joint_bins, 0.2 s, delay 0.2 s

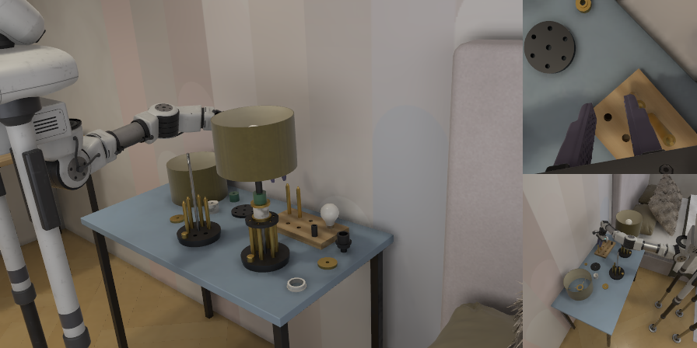R joints -15 95 106 56 -84 -83 80, 931 -70 162, 17 28 -94, 85 -52 -1, 30. Torso joints 669. Base. Camera -259 -1215 802, 65 67 -35, 69 -72 -8

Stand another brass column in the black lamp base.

130 127 127 125 128 129 131 69 128 128 128 128
